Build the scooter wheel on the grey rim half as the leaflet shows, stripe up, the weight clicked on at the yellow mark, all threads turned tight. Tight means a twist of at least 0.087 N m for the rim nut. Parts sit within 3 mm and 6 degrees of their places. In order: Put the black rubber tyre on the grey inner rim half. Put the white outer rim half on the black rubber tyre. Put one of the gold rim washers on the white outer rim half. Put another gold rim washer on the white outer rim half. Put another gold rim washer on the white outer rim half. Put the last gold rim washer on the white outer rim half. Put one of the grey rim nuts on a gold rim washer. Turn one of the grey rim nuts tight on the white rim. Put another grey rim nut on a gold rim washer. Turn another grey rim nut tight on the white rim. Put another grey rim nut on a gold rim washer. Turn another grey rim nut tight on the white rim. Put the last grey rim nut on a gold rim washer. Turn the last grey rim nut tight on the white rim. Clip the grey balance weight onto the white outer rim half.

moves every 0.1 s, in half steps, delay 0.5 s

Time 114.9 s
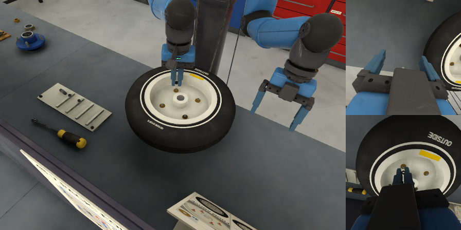C551 R507630387500600500600500495009e489590463 L570620341487597479415500553094e573597426

R500518500
R500518500
R500514500
R500512500
R500508500
R500504500
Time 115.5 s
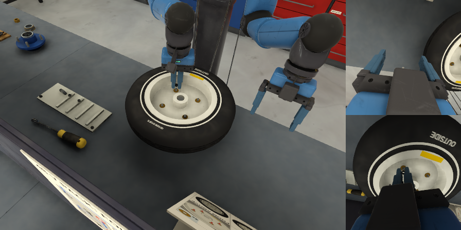C551 R507634387500600500600500495009e489590463 L570620341487597479415500553094e573597426

R500502500
hold
hold
R500502500500548498500
R500502500500596498500
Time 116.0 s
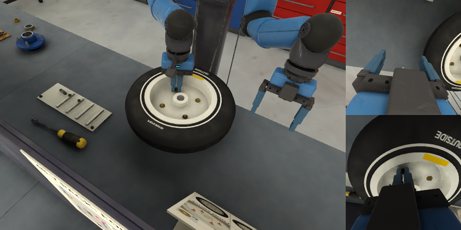C551 R507638387500600500600500495009e489591464 L570620342487597479415500553094e573597426

R500502500500614500500
R500502500500616500500
R500502500500616500500
R500502500500616500500
R500502500502616500500
R500502500502616500500
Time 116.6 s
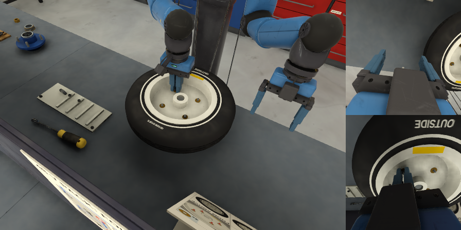C551 R507638387501600500582499442009e489591464 L570620342487597479415500553094e573597426

R500502500500616500500
R500502500500616500500
R500502500500616500500
R500502500500616500500
R500502500500616500500
